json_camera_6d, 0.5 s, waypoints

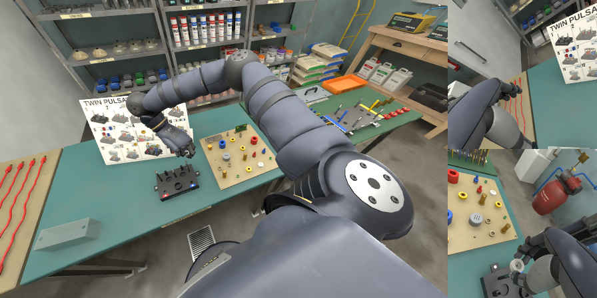R -147 13 579, 0 62 79, 91 33 -26, 17, tips 15 30 124, 24 63 126, 6 61 125, -10 42 56, -22 41 51. L -534 34 304, 0 63 78, 63 60 -49, 96, tips 15 12 123, 21 -106 124, 4 -106 125, -13 -107 122, -28 -104 102. Base. Head -39 51. Camera 605, 0 -63 -78
{"right": {"position": [-0.147, 0.013, 0.579], "rotation": [0.425, -0.712, 0.559, 0.905, 0.333, -0.264], "gripper": 0.017, "thumb": [0.015, 0.030, 0.124], "index": [0.024, 0.063, 0.126], "middle": [0.006, 0.061, 0.125], "ring": [-0.010, 0.042, 0.056], "little": [-0.022, 0.041, 0.051]}, "left": {"position": [-0.534, 0.034, 0.304], "rotation": [0.779, -0.488, 0.395, 0.628, 0.605, -0.490], "gripper": 0.096, "thumb": [0.015, 0.012, 0.123], "index": [0.021, -0.106, 0.124], "middle": [0.004, -0.106, 0.125], "ring": [-0.013, -0.107, 0.122], "little": [-0.028, -0.104, 0.102]}, "base": [0.000, 0.000, 0.000], "head": [-0.678, 0.890]}

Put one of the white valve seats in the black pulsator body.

{"right": {"position": [-0.183, 0.084, 0.620], "rotation": [0.422, -0.708, 0.566, 0.907, 0.326, -0.268], "gripper": 0.003, "thumb": [0.017, 0.042, 0.121], "index": [0.023, 0.056, 0.124], "middle": [0.006, 0.057, 0.123], "ring": [-0.010, 0.042, 0.057], "little": [-0.021, 0.040, 0.051]}, "left": {"position": [-0.535, 0.033, 0.304], "rotation": [0.779, -0.488, 0.395, 0.628, 0.605, -0.490], "gripper": 0.096, "thumb": [0.015, 0.012, 0.123], "index": [0.021, -0.106, 0.124], "middle": [0.004, -0.106, 0.125], "ring": [-0.013, -0.107, 0.122], "little": [-0.028, -0.104, 0.102]}, "base": [0.000, 0.000, 0.000], "head": [-0.675, 0.889]}
